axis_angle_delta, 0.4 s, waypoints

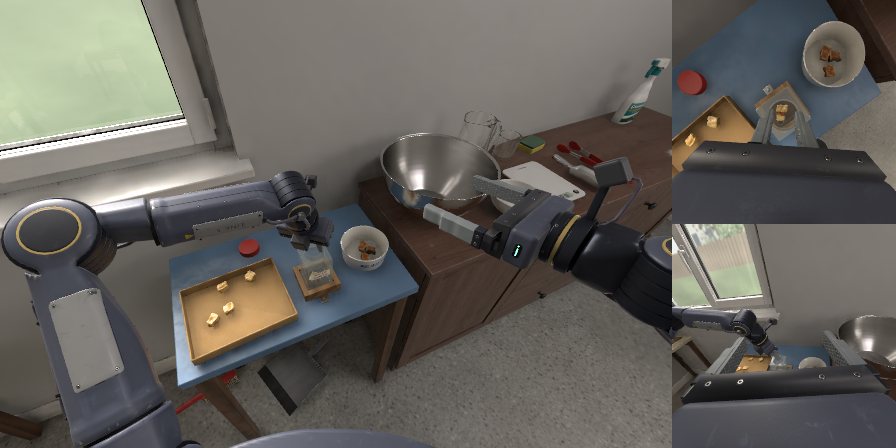R 388 -167 427, 74 66 -16, 65 -75 -8, 110. L 533 64 155, 32 -10 -94, -28 -96 0, 30. Base. Camera 53 1 706, 71 1 -71, 2 -100 0

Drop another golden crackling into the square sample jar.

right position: 0.0 0.0 0.0; rotation: -0.35 -0.94 0.01 0.1
left position: -1.6 2.9 1.2; gripper: 3.1
base: 0.0 0.0 0.0
